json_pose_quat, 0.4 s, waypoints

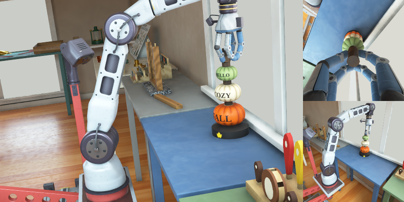R 777 -110 274, -1 1 -100, 81 59 0, 20, tips 18 -18 146, 18 18 146, -18 5 141, -18 -5 142. Camera 315 -1431 512, 13 96 -25, 98 -16 -11
{"arm": {"position": [0.777, -0.110, 0.274], "rotation": [0.005, -0.453, -0.891, -0.002], "gripper": 0.020, "thumb": [0.018, -0.018, 0.146], "index": [0.018, 0.018, 0.146], "middle": [-0.018, 0.005, 0.141], "ring": [-0.018, -0.005, 0.142]}}

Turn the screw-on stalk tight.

{"arm": {"position": [0.759, -0.112, 0.274], "rotation": [0.003, -0.810, -0.586, -0.002], "gripper": 0.005, "thumb": [0.019, 0.005, 0.135], "index": [0.018, -0.015, 0.129], "middle": [-0.018, -0.013, 0.131], "ring": [-0.018, 0.013, 0.131]}}
